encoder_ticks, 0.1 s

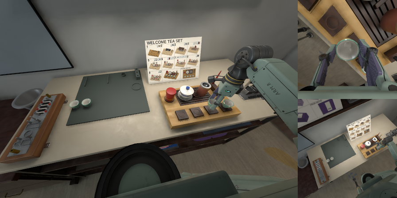R joints 111 102 -78 103 -75 99 -56, 478 -408 119, 0 1 -100, 77 -64 -1, 51. Torso joints 602. Base. Head -11 50. Camera 232 -15 527, 63 -12 -77, -19 -98 0
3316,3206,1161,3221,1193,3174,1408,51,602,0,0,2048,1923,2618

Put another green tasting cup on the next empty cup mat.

3308,3192,1138,3191,1164,3162,1378,45,602,0,0,2048,1923,2618
